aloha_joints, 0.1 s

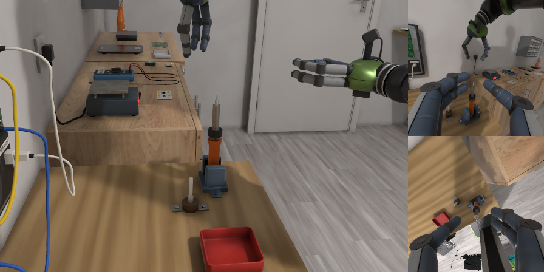R joints -8 15 91 35 -87 120, 573 -90 322, 0 0 -100, -31 -95 0, 52, tips 0 -35 145, 12 34 147, -12 34 147. L joints -40 -32 94 139 -35 -55, 355 -6 308, 93 -37 1, -37 -93 -1, 26, tips 0 22 145, 12 -21 146, -12 -21 146. Torso joints 836. Camera 544 773 491, 0 -92 -40, -100 -1 4
[-0.702, -0.552, 1.642, 2.432, -0.605, -0.965, 0.20, 0.000, 0.022, 0.145, 0.012, -0.021, 0.146, -0.012, -0.021, 0.146, -0.136, 0.266, 1.593, 0.615, -1.522, 2.097, 0.41, 0.000, -0.035, 0.145, 0.012, 0.034, 0.147, -0.012, 0.034, 0.147, 0.836]

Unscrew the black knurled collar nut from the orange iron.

[-0.704, -0.553, 1.643, 2.436, -0.603, -0.968, 0.20, 0.000, 0.022, 0.145, 0.012, -0.021, 0.146, -0.012, -0.021, 0.146, -0.143, 0.246, 1.580, 0.614, -1.491, 2.084, 0.37, 0.000, -0.030, 0.145, 0.012, 0.029, 0.147, -0.012, 0.029, 0.147, 0.836]
